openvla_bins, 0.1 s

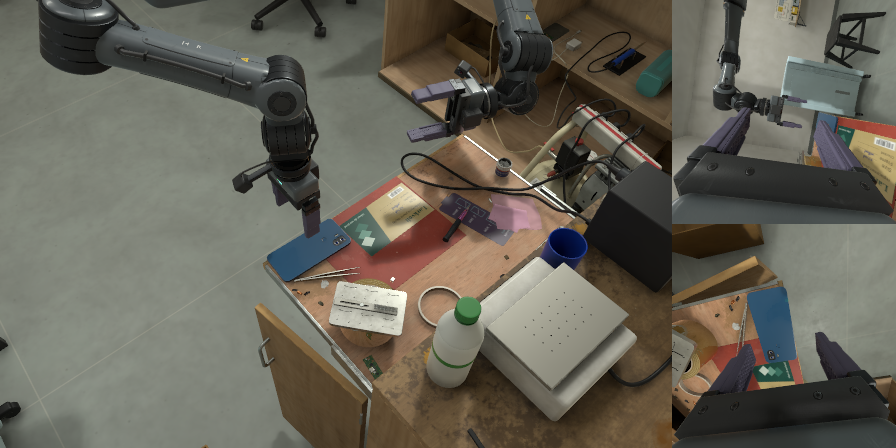R -72 -19 1066, 3 60 80, -60 -63 50, 85. L 155 -206 1098, -96 24 -17, 1 60 80, 90. Camera 1696, -1 -60 -80

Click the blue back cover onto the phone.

128 128 128 128 128 128 230 128 128 128 128 128 128 244
